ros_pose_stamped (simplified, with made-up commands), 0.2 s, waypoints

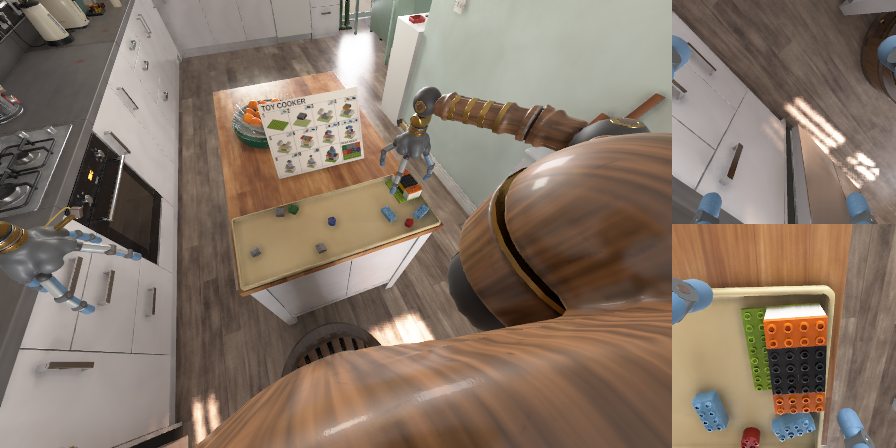R 598 -564 98, 0 0 -100, -78 -63 0, 163, tips 0 -90 179, 146 0 158, 0 93 179, -146 0 158. L 579 503 163, 0 0 -100, 0 -100 0, 195, tips 0 110 179, 110 0 179, 0 -110 179, -110 0 179. Camera 99 -29 766, 48 -22 -85, -42 -91 0
right_pose: {position: {x: 0.5982, y: -0.5643, z: 0.0978}, orientation: {x: 0.902, y: -0.431, z: 0.002, w: 0.001}}
right_gripper: {position: 0.1633}
right_thumb: {thumb_x: 0.0000, thumb_y: -0.0897, thumb_z: 0.1792}
right_index: {index_x: 0.1458, index_y: 0.0000, index_z: 0.1575}
right_middle: {middle_x: 0.0001, middle_y: 0.0932, middle_z: 0.1791}
right_ring: {ring_x: -0.1460, ring_y: -0.0001, ring_z: 0.1576}
left_pose: {position: {x: 0.5790, y: 0.5026, z: 0.1629}, orientation: {x: -1.000, y: 0.000, z: 0.001, w: 0.000}}
left_gripper: {position: 0.1954}
left_thumb: {thumb_x: 0.0000, thumb_y: 0.1097, thumb_z: 0.1788}
left_index: {index_x: 0.1097, index_y: 0.0000, index_z: 0.1788}
left_middle: {middle_x: 0.0000, middle_y: -0.1097, middle_z: 0.1789}
left_ring: {ring_x: -0.1098, ring_y: 0.0000, ring_z: 0.1788}

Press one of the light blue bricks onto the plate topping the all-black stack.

right_pose: {position: {x: 0.5919, y: -0.5568, z: 0.0980}, orientation: {x: 0.896, y: -0.443, z: 0.002, w: 0.001}}
right_gripper: {position: 0.1529}
right_thumb: {thumb_x: 0.0000, thumb_y: -0.0837, thumb_z: 0.1792}
right_index: {index_x: 0.1461, index_y: 0.0000, index_z: 0.1572}
right_middle: {middle_x: 0.0000, middle_y: 0.0862, middle_z: 0.1791}
right_ring: {ring_x: -0.1461, ring_y: -0.0001, ring_z: 0.1579}
left_pose: {position: {x: 0.5790, y: 0.5028, z: 0.1627}, orientation: {x: -1.000, y: 0.000, z: 0.001, w: 0.000}}
